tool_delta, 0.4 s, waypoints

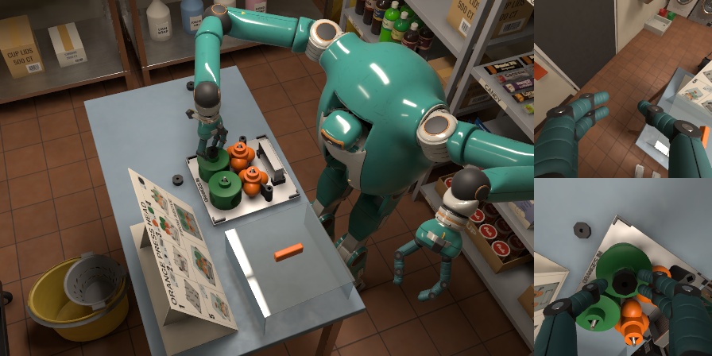R -127 1251 1059, 1 100 2, 53 -2 85, 41, tips 0 -30 145, 12 28 146, -12 28 146. L 330 997 491, -39 74 -55, -82 -1 57, 39, tips 0 29 146, 12 -27 147, -12 -27 147. Base. Camera 1376, 3 79 61, 100 -3 0

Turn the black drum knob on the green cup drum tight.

R499500500500499397499t500500500i500499500m500500500 L500500500500500500501t500500500i500500500m500500500 B500500500
